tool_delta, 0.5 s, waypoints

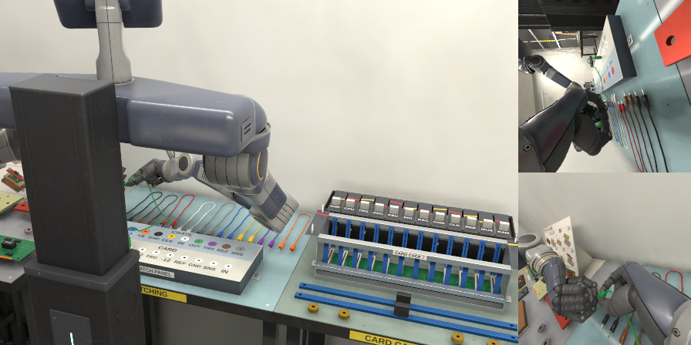R -359 666 1495, -87 50 -5, -4 3 100, 0, tips 11 38 123, 17 56 124, 6 45 63, -10 42 56, -22 41 51. L -377 687 1493, 74 61 27, -34 -1 94, 0, tips 18 -38 107, 22 -52 108, 7 -45 62, -10 -43 56, -22 -42 51. Base. Camera 787, 0 39 92, 100 -1 0

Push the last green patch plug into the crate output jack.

R500500500500500500501t508526488i504474487m500500500r500500499l500501500 L500500500500500500506t500505500i498490500m500501506r500502503l501502505
